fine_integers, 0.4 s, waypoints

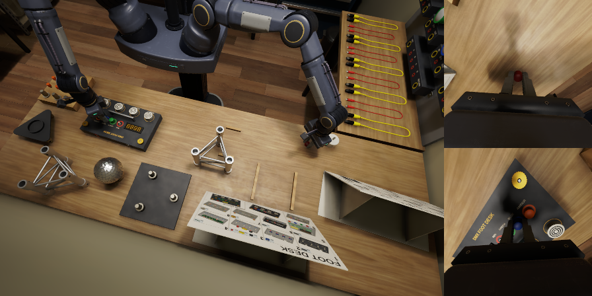R 459 -171 55, 0 0 -100, -75 -67 0, 18. L 323 721 16, -1 0 -100, -81 -59 0, 18. Base. Camera 809 423 858, -39 -7 -92, -25 97 3
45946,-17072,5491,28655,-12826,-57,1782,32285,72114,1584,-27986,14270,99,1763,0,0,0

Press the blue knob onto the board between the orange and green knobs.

45964,-17055,6176,28650,-12832,-46,0,32322,72096,1563,-27970,14260,66,0,1,-7,-3
